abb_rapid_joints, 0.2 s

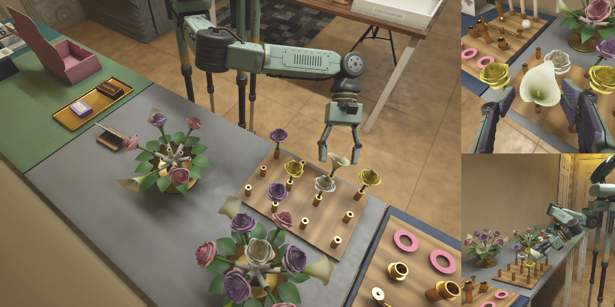R joints -27 106 -102 89 -122 92 106, 598 564 134, 75 14 -64, 18 -98 0, 71. Torso joints 576. Base. Camera 1110 440 737, -58 -21 -79, -31 95 -3
MoveAbsJ [-27.1,106.3,-101.5,88.9,-121.9,92.3,106.2], vmax, fine, tool0;
g_MoveTo 71.3;
Set_torso [576.5];
Set_base [0.0,0.0,0.0];

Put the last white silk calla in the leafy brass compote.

g_MoveTo 45.3;
Set_base [0.0,0.2,0.0];
